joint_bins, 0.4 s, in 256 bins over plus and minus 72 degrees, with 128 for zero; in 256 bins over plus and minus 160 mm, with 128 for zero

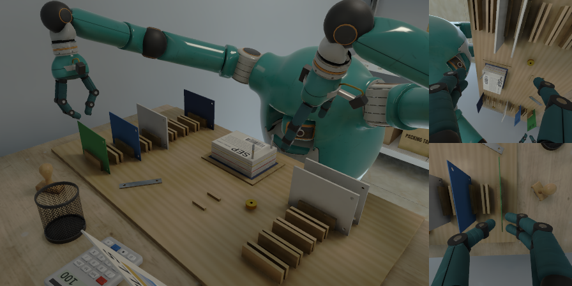R joints 122 64 -67 47 100 -108 13, 633 -338 154, 0 18 -98, 100 1 0, 16, tips 0 -17 146, 12 16 146, -12 16 146. L joints 128 83 -63 107 -42 100 73, 386 173 214, -21 -32 -92, 96 9 -25, 116, tips 0 67 146, 12 -66 146, -12 -66 146. Torso joints 374. Base. Camera 963 488 512, -62 -62 -48, -71 70 2

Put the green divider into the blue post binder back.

119 131 130 137 129 136 131 17 128 132 128 128 125 128 128 124 128 139 117 129 139 111 124 137 235 128 128 128 128 128 128 128 128 128 128 128 128 128
